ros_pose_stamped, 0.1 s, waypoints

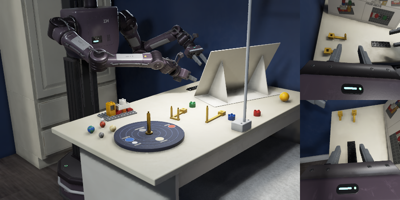R 503 322 63, 5 86 -50, 100 -6 0, 52. L 428 516 111, 82 -7 -57, -9 -100 -1, 44. Base. Camera 1848 -1189 604, -71 63 -31, 67 74 -3
right_pose: {position: {x: 0.5026, y: 0.3223, z: 0.0629}, orientation: {x: -0.629, y: -0.595, z: -0.364, w: 0.343}}
right_gripper: {position: 0.0518}
left_pose: {position: {x: 0.4279, y: 0.5158, z: 0.1109}, orientation: {x: 0.886, y: -0.042, z: 0.462, w: 0.019}}
left_gripper: {position: 0.0444}
base: {forward: 0.0000, left: 0.0000, turn_left: 0.000}

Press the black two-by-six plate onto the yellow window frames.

right_pose: {position: {x: 0.5063, y: 0.3384, z: 0.0463}, orientation: {x: -0.632, y: -0.594, z: -0.363, w: 0.341}}
left_pose: {position: {x: 0.4278, y: 0.5159, z: 0.1106}, orientation: {x: 0.886, y: -0.042, z: 0.462, w: 0.019}}
base: {forward: 0.0005, left: -0.0002, turn_left: 0.000}
